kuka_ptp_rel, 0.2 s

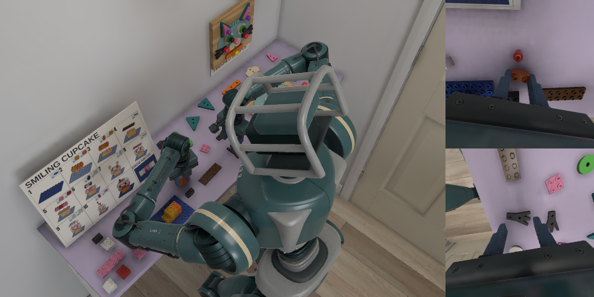R joints 87 53 -102 125 -100 79 -21, 358 -189 79, 1 0 -100, 100 7 1, 50. L joints 56 18 -74 99 59 -98 62, 402 24 20, 0 0 -100, -21 -98 0, 31. Torso joints 383. Base. Camera -244 543 1322, 39 -44 -81, -74 -67 0

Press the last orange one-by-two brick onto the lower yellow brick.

R: PTP_REL {A1 0.00, A2 -0.15, A3 0.07, A4 0.04, A5 0.04, A6 0.08, A7 0.18}
L: GRIP(0.0)
